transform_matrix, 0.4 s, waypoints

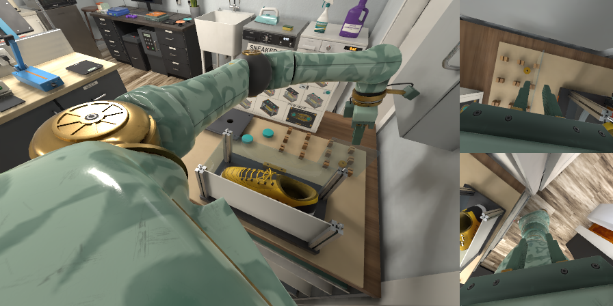R 262 -122 1187, 0 0 -100, -17 -99 0, 38. L 628 180 1034, 14 -25 -96, -87 -50 0, 26. Base. Head 57 49. Camera 95 65 1410, 35 55 -76, 84 -54 0
right matrix: 0.986 -0.167 -0.005 0.262 -0.167 -0.986 -0.004 -0.122 -0.004 0.004 -1.000 1.187; gripper: 0.038
left matrix: 0.477 -0.867 0.143 0.628 -0.832 -0.498 -0.245 0.180 0.284 -0.002 -0.959 1.034; gripper: 0.026
base: 0.000 0.000 0.000
head: 0.999 0.861

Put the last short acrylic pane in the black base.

left matrix: 0.478 -0.867 0.141 0.629 -0.832 -0.498 -0.245 0.180 0.283 0.000 -0.959 0.975
head: 0.997 0.861
